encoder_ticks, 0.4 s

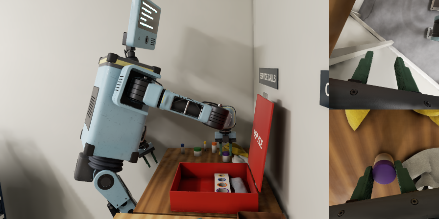R joints 85 24 -85 78 68 -80 -4, 533 -129 803, 1 0 -100, 86 -52 1, 38. L joints -17 32 -27 132 2 -60 -59, 202 182 707, 36 -21 -91, -91 13 -39, 39. Torso joints 462. Base. Camera -239 -1288 1285, 34 93 -16, 93 -36 -6
3014,2319,1086,2932,2827,1135,2000,38,1850,2412,1745,3548,2068,1360,1378,39,462,0,0,2048

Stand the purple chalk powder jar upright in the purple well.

3020,2325,1091,2944,2832,1125,2004,34,1849,2412,1745,3548,2067,1360,1378,39,462,0,0,2048
